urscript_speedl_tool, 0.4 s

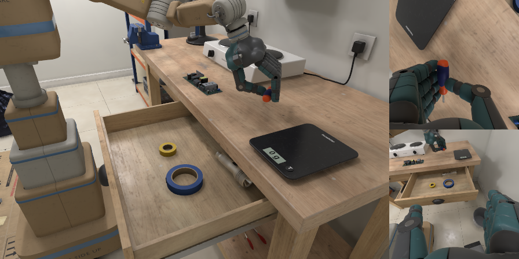R -420 232 369, 77 57 30, 31 9 -95, 156, tips 0 -96 181, 43 93 184, 14 93 184, -14 93 184, -43 93 184. L 203 339 750, 41 90 -13, -86 43 28, 13, tips 0 -9 167, 43 -48 186, 14 -48 186, -14 -48 186, -43 -48 186. Camera 564, -1 54 84, 100 1 0

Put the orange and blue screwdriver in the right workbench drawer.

speedl(in_tool([0.000, 0.000, 0.000, 0.00, 0.00, 0.00]), a=5) # right
rq_move(0) # right
set_thumb([0.000, 0.000, 0.000]) # right
set_index([0.000, 0.000, 0.000]) # right
set_middle([0.000, 0.000, 0.000]) # right
set_ring([0.000, 0.000, 0.000]) # right
set_little([0.000, 0.000, 0.000]) # right
speedl(in_tool([0.216, 0.100, -0.043, -0.08, 0.17, 0.26]), a=5) # left
rq_move(254) # left
set_thumb([0.000, 0.000, 0.000]) # left
set_index([0.000, 0.000, 0.000]) # left
set_middle([0.000, 0.000, 0.000]) # left
set_ring([0.000, 0.000, 0.000]) # left
set_little([0.000, 0.000, 0.000]) # left
